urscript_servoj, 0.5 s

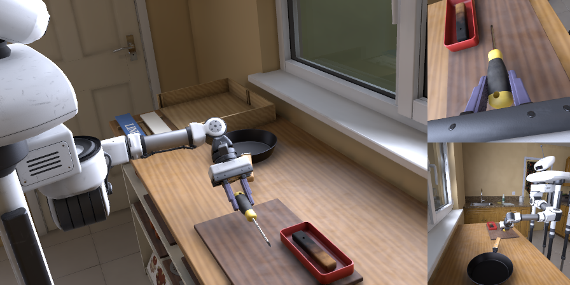R joints -78 79 92 97 54 84 86, 667 95 68, -14 -72 -68, -98 20 -1, 33. Torso joints 670. Base. Camera 74 -891 760, 43 81 -40, 85 -52 -12
servoj([-1.3676, 1.3810, 1.6070, 1.6911, 0.9445, 1.4612, 1.5043])
rq_move(178)
set_torso([0.670])
set_base([0.000, 0.000, 0.0000])

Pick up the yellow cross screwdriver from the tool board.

servoj([-1.3342, 1.6725, 1.5452, 1.8704, 1.1039, 1.4418, 1.2746])
rq_move(182)
set_base([0.000, 0.000, 0.0001])
